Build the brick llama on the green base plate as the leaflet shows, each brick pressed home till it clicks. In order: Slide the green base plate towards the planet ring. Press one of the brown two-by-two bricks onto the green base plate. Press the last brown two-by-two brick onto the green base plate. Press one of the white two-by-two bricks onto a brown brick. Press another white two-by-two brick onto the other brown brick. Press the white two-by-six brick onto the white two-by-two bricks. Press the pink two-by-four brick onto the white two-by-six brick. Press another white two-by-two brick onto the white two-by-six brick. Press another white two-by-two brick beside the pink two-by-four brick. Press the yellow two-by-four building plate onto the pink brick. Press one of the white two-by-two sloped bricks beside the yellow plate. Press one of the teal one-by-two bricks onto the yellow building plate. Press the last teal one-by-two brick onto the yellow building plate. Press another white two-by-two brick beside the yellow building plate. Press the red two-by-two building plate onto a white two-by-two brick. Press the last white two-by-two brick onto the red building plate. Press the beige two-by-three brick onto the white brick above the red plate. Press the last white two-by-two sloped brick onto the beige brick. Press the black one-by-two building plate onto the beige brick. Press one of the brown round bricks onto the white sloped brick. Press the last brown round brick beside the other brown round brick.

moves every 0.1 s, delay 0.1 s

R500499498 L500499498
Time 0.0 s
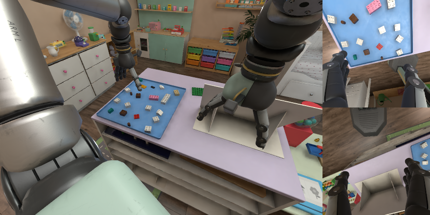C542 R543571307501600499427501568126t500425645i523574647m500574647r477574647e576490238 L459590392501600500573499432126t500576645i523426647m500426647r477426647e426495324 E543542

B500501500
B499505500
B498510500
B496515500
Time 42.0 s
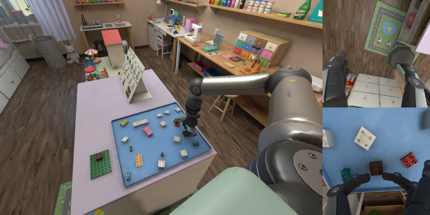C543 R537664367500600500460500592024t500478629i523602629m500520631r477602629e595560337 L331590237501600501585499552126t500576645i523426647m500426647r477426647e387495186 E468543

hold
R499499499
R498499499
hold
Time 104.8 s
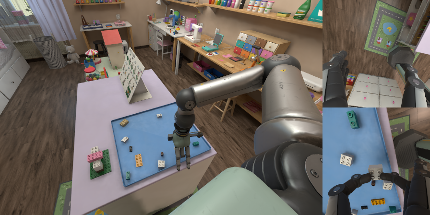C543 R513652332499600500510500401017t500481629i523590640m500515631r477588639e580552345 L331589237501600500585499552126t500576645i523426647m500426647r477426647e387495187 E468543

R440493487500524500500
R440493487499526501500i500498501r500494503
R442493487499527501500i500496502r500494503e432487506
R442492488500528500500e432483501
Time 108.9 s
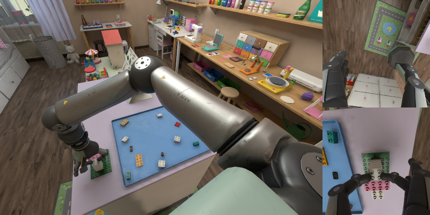C543 R424652317501600500408501460017t500481629i523580645m500516630r477578645e490549332 L331590237501600501585499552126t500576645i523426647m500426647r477426647e388495187 E468543

R503508500
hold
hold
R502502500t500504499m500494498
R501498500t500500501m500499500
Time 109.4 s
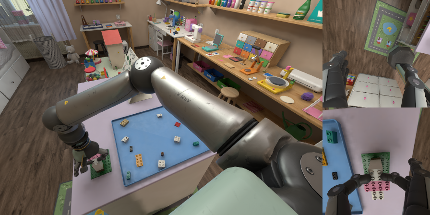C543 R424652317500600500408500460017t500481628i523580645m500516629r477578645e490550332 L331590237501600501585499552126t500576645i523426647m500426647r477426647e387495187 E468543

R501497500t500499500m500501500
R502495499
R502492499t500498499m500502500
R502490499i500501499m500502500r500502499
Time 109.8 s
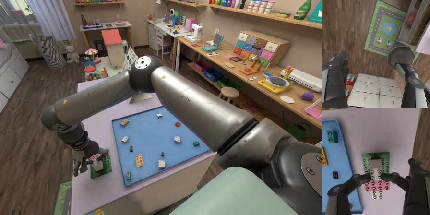C543 R425651317501600500408501460018t500480628i523580645m500516630r477578645e491549331 L332590237501600501585499552126t500576645i523426647m500426647r477426647e388494186 E468543

R506488500500498500500t500499500i500510494m500502500r500511495
R510488502500494500500i500514492r500514492
R515492503500485501500t500500501i500516490m500502501r500516490
R519496503500476501500i500514490r500513491e512488507
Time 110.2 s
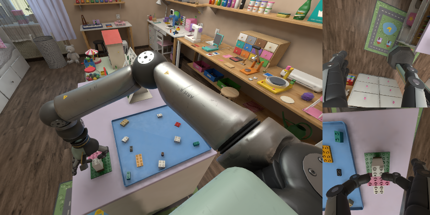C543 R427646318501600500412501453022t500479628i523590639m500519630r477589639e495545334 L332590237501600501585499552126t500576645i523426647m500426647r477426647e388494186 E468543

R520498504500471500500r500509493e511485505
R520500504500468500500i500506495r500507495e511488505
R519502504500467500500
R518503503500467500500i500502498r500503498
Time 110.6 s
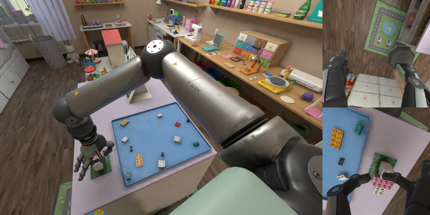C543 R434646319500600500436500423023t500479629i523600631m500520631r477600632e499540336 L331590237501600501585499552126t500576645i523426647m500426647r477426647e388494186 E468543

R517504504501468500500
R516504503501468500500
R516504503500468500500
R516505503500467500500e506492501
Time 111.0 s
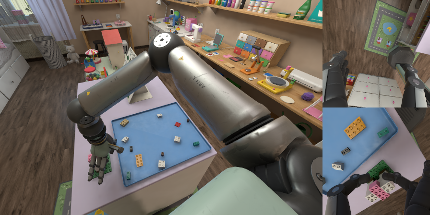C543 R442648321500600501487501401023t500479629i523602629m500520631r477603629e504536338 L331590237501600501585499552126t500576645i523426647m500426647r477426647e388494186 E468543

R515506503500467500500e504492500
R515506503500468500500e505494501
R515506502500468500500e505495501
R515506503500467500500e503495500
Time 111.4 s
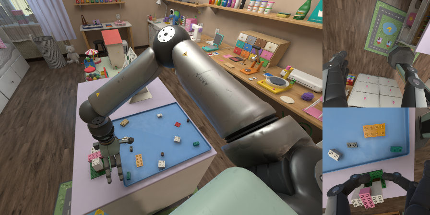C543 R448651322500600500530500405023t500479629i523602629m500520631r477603629e506534339 L331590237501600501585499552126t500576645i523426647m500426647r477426647e388494186 E468543

R515506503500467500500e503495500
R515507502500468500500e507501504
R515507503500467501500e510506507
R516507504500467500500e512509509
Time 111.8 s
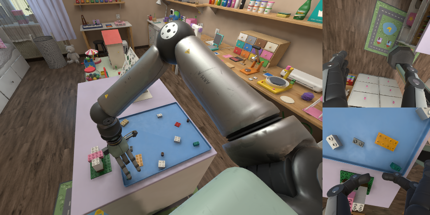C543 R454654323500600500572500431023t500479629i523602629m500520631r477603629e509532339 L331590237501600501585499552126t500576645i523426647m500426647r477426647e388495186 E468543

R517507503501468500500e512511509
R517508503501468500500e514514510
R517508503500467500500e513511508
R517509503500467500500e514512508
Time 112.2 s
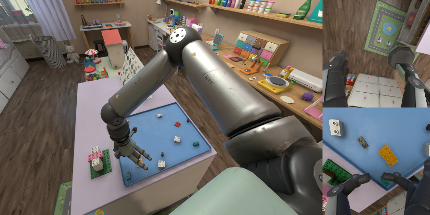C543 R461658325500600500598500480023t500479629i523602629m500520631r477603629e516538344 L331590237501600501585499552126t500576645i523426647m500426647r477426647e388495186 E468543

R517509503500469500500e515511508
R517510503500474500500e515516508
R515514504501484500500e516523509
R513516502500494500500e512525507
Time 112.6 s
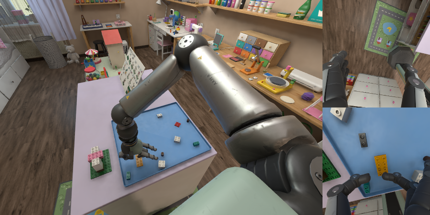C543 R468662327500600500597500522023t500479629i523602629m500520631r477603629e523545348 L331590237501600501585499552126t500576645i523426647m500426647r477426647e388495186 E468543

R508510501500499500500e507515504
Re502506501
R501500499
hold
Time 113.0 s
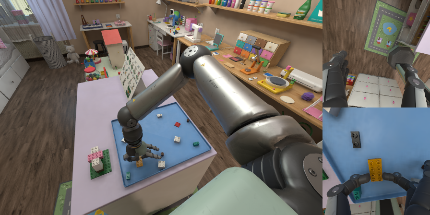C543 R471666327500600500597500525023t500479629i523602629m500520631r477603629e525549349 L331590237501600501585499552126t500576645i523426647m500426647r477426647e387495186 E468543

hold
R501502501500499501500
R501505501
R501507500
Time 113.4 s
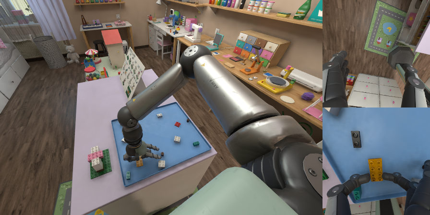C543 R471666327500600500597500526023t500479629i523602629m500520631r477603629e526549349 L331589237501600501585499552126t500576645i523426647m500426647r477426647e388494186 E468543

R501506499
R501503499
hold
hold
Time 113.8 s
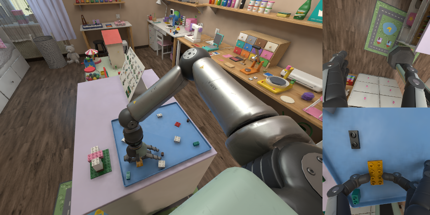C543 R471669327500600500597500526023t500479629i523602629m500520631r477603629e525551349 L331589237501600501585499552126t500576645i523426647m500426647r477426647e388494186 E468543

R502500500t500502500m500498500
R502501500t500505500m500495500
R501501500m500495500
Rt500504500m500495500
Rt500499500m500498499
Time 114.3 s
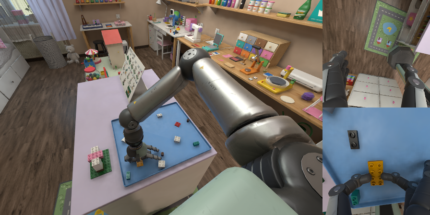C543 R471669327500600500597500526017t500482629i523602629m500517631r477603629e525551349 L331589237501600501585499552126t500576645i523426647m500426647r477426647e388494186 E468543

Rt500501498i500498502m500494497r500499501
R501496500t500503497i500495504m500491495r500496504
R501491499t500506496i500494505m500490494r500492506
R501484499t500506497i500494505r500493506
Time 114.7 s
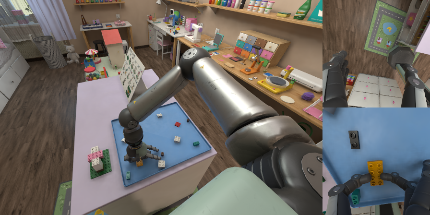C543 R471667327500600500597500526017t500481629i523598632m500516631r477599633e526550349 L331589237501600501585499552126t500576645i523426647m500426647r477426647e388494186 E468543

R498477499500501500500t500507497i500494505m500489495r500494505
R489470499500510500500i500493505r500493505
R479467498500519500500i500493504
R470471497500527500500i500493504
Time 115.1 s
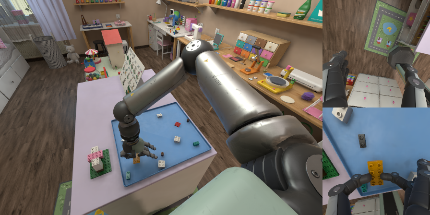C543 R467657327499600500599501515017t500481629i523592637m500516631r477591638e526545349 L331589237501600501585499552126t500576645i523426647m500426647r477426647e387494186 E468543

R466478497499531500500i500493504m500489494r500495503e474494491
R467482497499533500500i500493504r500495503
R468483498500533500500i500493504r500495503
R469485497500533500500i500493503
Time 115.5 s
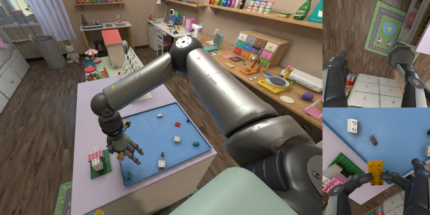C543 R452648326500600500595500469017t500481629i523584642m500516631r477586642e517542346 L331590237501600501585499552126t500576645i523426647m500426647r477426647e388495186 E468543

R468485497500533500500
R466486497500533500500
R464489497500533500500e468494481
R463495497500531500500e465497478
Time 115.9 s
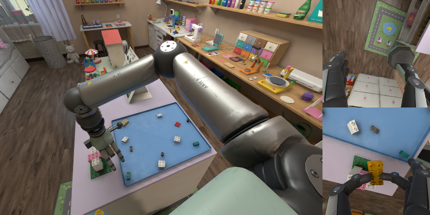C543 R435642325500600500563500422017t500481629i523578645m500516631r477584643e502542338 L331590237501600500585499552126t500576645i523426647m500426647r477426647e388494186 E468543

R463499497500527501500e467507479
R474508497500517501500
R487514499
R496510500500501501500
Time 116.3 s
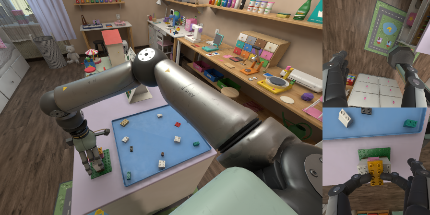C543 R423644324500600500540500408017t500481629i523578645m500516631r477584643e493545333 L332590237501600501585499552126t500576645i523426647m500426647r477426647e388495187 E468543

R500503500
hold
hold
R500503500
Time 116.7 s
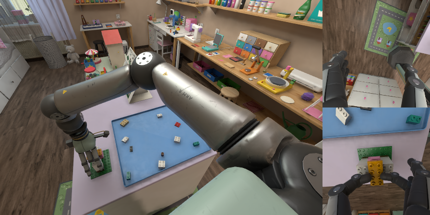C543 R422646324500600500540500408017t500481629i523578645m500516631r477584643e491547332 L332590237501600501585499552126t500576645i523426647m500426647r477426647e388494186 E468543

R500507502
hold
hold
R501499500
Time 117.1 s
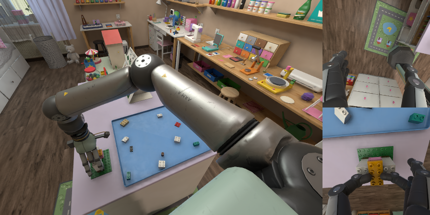C543 R422648324500600500540500408017t500481629i523578645m500516631r477584643e491548331 L332590237501600501585499552126t500576645i523426647m500426647r477426647e388495186 E468543

hold
R501499499
R501500499
R500501499
R501502500
R501502500
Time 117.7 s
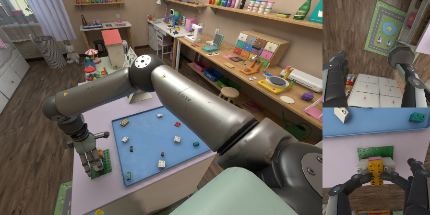C543 R421649324500600500540500408017t500481629i523578645m500516631r477584643e490549331 L332590237501600501585499552126t500576645i523426647m500426647r477426647e388495186 E468543

hold
hold
R502503499t500505497i500499501m500492496r500498501
R502505499m500491495
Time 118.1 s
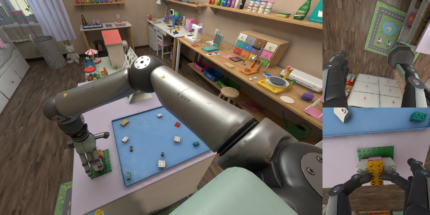C543 R421649325500600500540500408017t500481629i523578645m500516631r477584643e490549331 L332590237501600501585499552126t500576645i523426647m500426647r477426647e388495186 E468543

R502507499t500506497i500500501m500490495
R503509499500500499500t500507497
R503510499r500499500
R503512499m500489496
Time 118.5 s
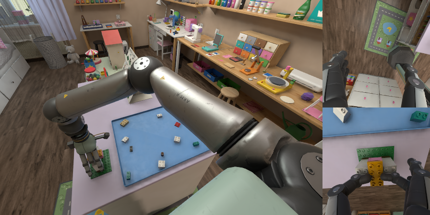C543 R421650325500600500540501408017t500481627i523578645m500516629r477582644e489550331 L331590237501600501585499552126t500576645i523426647m500426647r477426647e387495187 E468543

R503514499r500499500
R504514499i500500499r500497501
hold
hold
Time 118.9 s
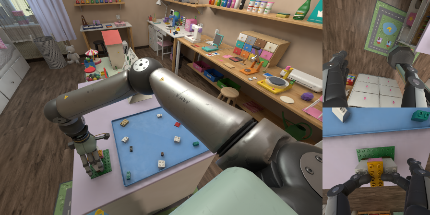C543 R421651325500600501540501408018t500481627i523577645m500517628r477580644e489550331 L331590237501600501585499552126t500576645i523426647m500426647r477426647e387495187 E468543

hold
R503505499t500503500m500494499
R502498499t500500501m500499500r500501500
R502496499t500500499i500500501m500501500
R502494499t500500499m500500499
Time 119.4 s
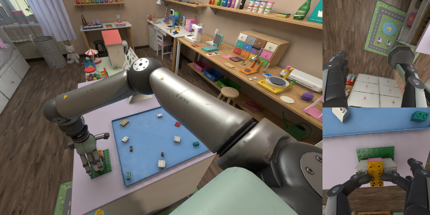C543 R421651324501600500540500408018t500480627i523578645m500516629r477579645e490550331 L331590237501600500585499552126t500576645i523426647m500426647r477426647e388495187 E468543

R502491499
R503489500i500500499r500501499
R508489504500502500500t500499501i500511494m500502501r500512493
R516491510500504500500t500499502i500517490m500503502r500514492
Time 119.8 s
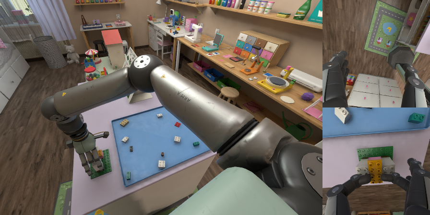C543 R422647325500600500540500408018t500481626i523578645m500516628r477580644e491547332 L332590237501600501585499552126t500576645i523426647m500426647r477426647e388494186 E468543

R529497518500510501500t500498502i500518489r500516490
R541502526500517501500i500513491m500502502r500513491
R549506530499522500500t500499501i500509493r500509493e542502525
R552507533499525500500i500506495r500505495e545505523
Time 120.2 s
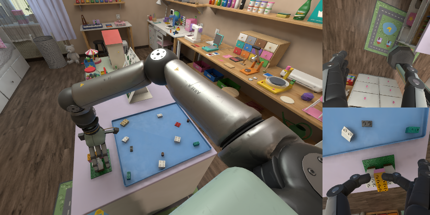C543 R436647334500600500521500402022t500479628i523597633m500519630r477599633e507547342 L332590237501600501585499552126t500576645i523426647m500426647r477426647e388495186 E468543

R551508533500527500500e546507520
R552508533500529499500r500502498
R551508535500530499500r500502498
R548508538500531500500i500501499
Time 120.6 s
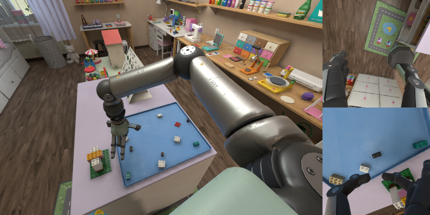C543 R458650348500600500479500402023t500478629i523602630m500519630r477599633e529550350 L331589237501600501585499552126t500576645i523426647m500426647r477426647e388494186 E468543

R544508542500531500500
R540508547500531500500
R536508550500530500500r500503498
R533508552500529500500e515506502
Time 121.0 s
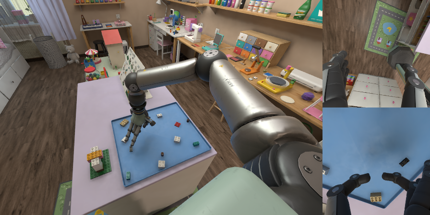C543 R476654368500600500436500423023t500478629i523602629m500519630r477598633e543555352 L331589237501600501585499552126t500576645i523426647m500426647r477426647e387495186 E468543

R532508552500528500500r500504496e507504501
R532508551500526500500r500503497e502508501
R531508548501522500500
R527509542501518500500
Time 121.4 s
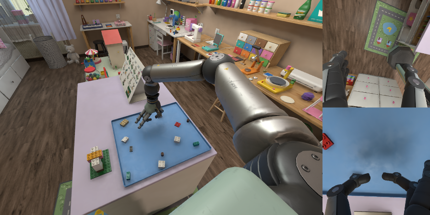C543 R488657388500600499413500451023t500478629i523602629m500519630r477601630e546557352 L331590237501600501585499552126t500576645i523426647m500426647r477426647e387495186 E468543

R519512530501511500500
R511513516
R506508506
R502502501
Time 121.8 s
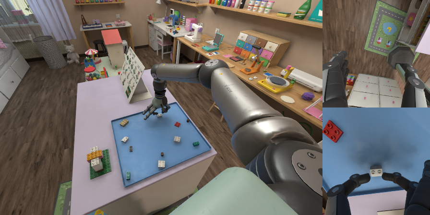C543 R496662402500600500405500468023t500478629i523602629m500519630r477602629e543561352 L331589237501600501585499552126t500576645i523426647m500426647r477426647e387494186 E468543

hold
hold
hold
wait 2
R500499499
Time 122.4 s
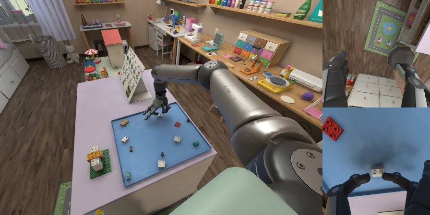C543 R497663402500600500405500467023t500478629i523602629m500519630r477602629e543562352 L331589237501600501585499552126t500576645i523426647m500426647r477426647e387494186 E468543

hold
hold
hold
R500501498
R499502498499499500500
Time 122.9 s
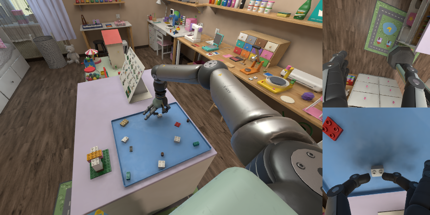C543 R496663402500600500405500467023t500478629i523602629m500519630r477602629e543562352 L331589237501600501585499552126t500576645i523426647m500426647r477426647e387494186 E468543

R498502499
R499502499
R501504499
R502506499
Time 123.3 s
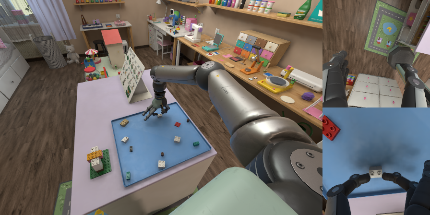C543 R496664402500600499406500466023t500478629i523602629m500519630r477602629e541562351 L331589237501600501585499552126t500576645i523426647m500426647r477426647e388494186 E468543

hold
hold
hold
R500500499t500504500m500497500
Rt500505500m500495500
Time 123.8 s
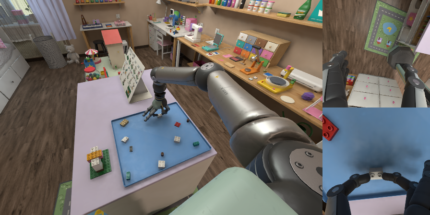C543 R496666402500600499406500467022t500479629i523602629m500519630r477602629e541564351 L331589237501600501585499552126t500576645i523426647m500426647r477426647e387494186 E468543

hold
Rt500499500m500499500
Rt500502498i500498502m500495497r500498502
R501499500i500495505r500495504
R501496500i500494505r500494505
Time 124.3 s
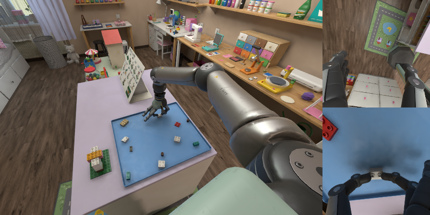C543 R495666402500600499406500467019t500480629i523602629m500517631r477602629e540564351 L331589237501600501585499552126t500576645i523426647m500426647r477426647e387494186 E468543

R501491499t500504498i500494505m500494498r500494505
R501484498t500505498i500495504m500493497r500494505
R498477496i500494505r500493505
R487472487t500506497i500494504m500491496r500493505
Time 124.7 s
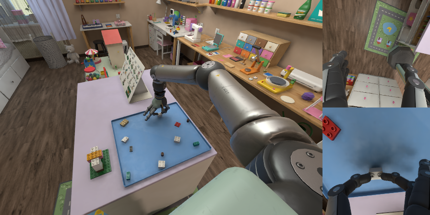C543 R495663402500600499406500466019t500480629i523596635m500517630r477595635e542562351 L331589237501600501585499552126t500576645i523426647m500426647r477426647e388494186 E468543

R474472476
R464478467500499500500t500507496m500490495r500494503e487481499
R457485461i500495503r500495503e479483498
R455489459500499500500i500493504r500495503e475491497
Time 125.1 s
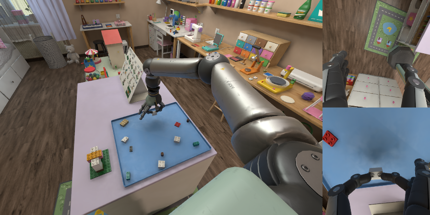C543 R483651391500600500406500466019t500480629i523589639m500517631r477587641e538553351 L331589237501600500585499552126t500576645i523426647m500426647r477426647e387494186 E468543

R454491458500498500500m500489495r500494503e468490495
R455491459e467491494
R456490460499499500500i500496502r500497501e465493492
R457491460499498500500r500497501e464493490
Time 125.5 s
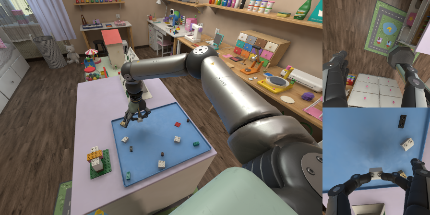C543 R462647373500600500407500464019t500480629i523583643m500517631r477580644e525549349 L331590237501600501585499552126t500576645i523426647m500426647r477426647e388495186 E468543

R455489459e462490487
R455489459500499501500i500497501r500498501e459492484
R456491459500499500500
R457490460500498501500e459495479
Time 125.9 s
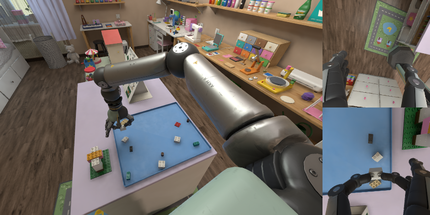C543 R442643356500600500407500462019t500480629i523579645m500517631r477578645e508545342 L331590237501600501585499552126t500576645i523426647m500426647r477426647e388494186 E468543

R456490460e457492474
R459492462e458496472
R463496465500499500500e462503472
R475504476e472509479
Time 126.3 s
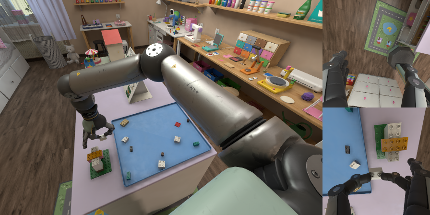C543 R425640341500600500408500461019t500480629i523578645m500517631r477578645e495543334 L331590237501600501585499552126t500576645i523426647m500426647r477426647e388495186 E468543

R488511487e484510488
R497508496
R501502499
hold
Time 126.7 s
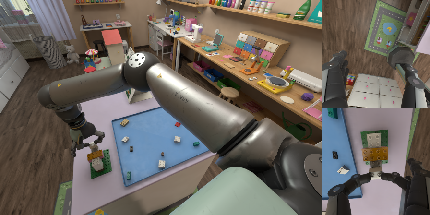C543 R417643334500600500408500460019t500480629i523578645m500517631r477578645e488546328 L332590237501600501585499552126t500576645i523426647m500426647r477426647e388494186 E468543

R501499499
hold
R500503499
R500505499
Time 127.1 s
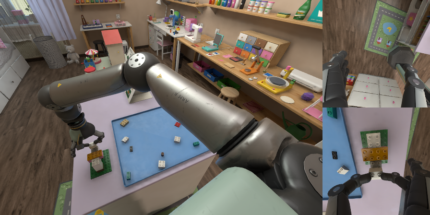C543 R417643334500600500408500460019t500480629i523578645m500517631r477578645e488546328 L332590237501600501585499552126t500576645i523426647m500426647r477426647e388495186 E468543

R501504499
hold
hold
hold
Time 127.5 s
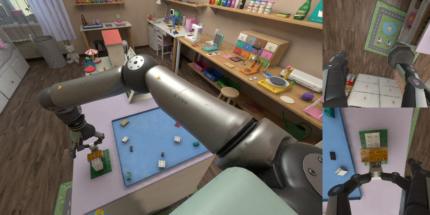C543 R417645333500600500408500460019t500480629i523578645m500517631r477578645e487547328 L332590237501600501585499552126t500576645i523426647m500426647r477426647e388495186 E468543

hold
hold
R502499500
hold
R502498500
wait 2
R502501499500499500500
R502502499
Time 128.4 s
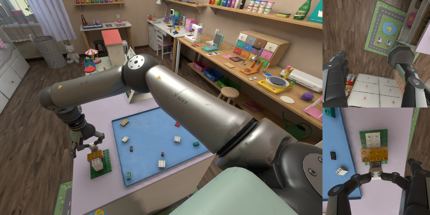C543 R417645334500600500408500460019t500480629i523578645m500517631r477578645e487547328 L332590237501600501585499552126t500576645i523426647m500426647r477426647e388495186 E468543

R502502500
R502502500
R502503500
R502504500
